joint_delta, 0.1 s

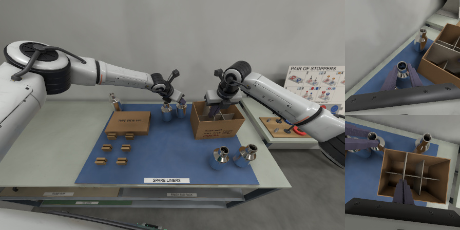R joints 73 25 -68 82 -117 91 38, 588 -120 918, 25 6 -97, 23 -97 0, 2. L joints 100 18 -125 73 -94 24 34, 694 45 907, 57 -35 -74, -53 -85 0, 35. Torso joints 361. Base. Head 9 45. Camera 150 12 1332, 70 11 -71, 15 -99 0

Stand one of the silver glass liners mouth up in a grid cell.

R476501489496484472499498 L500500500500500500500494 B500500500
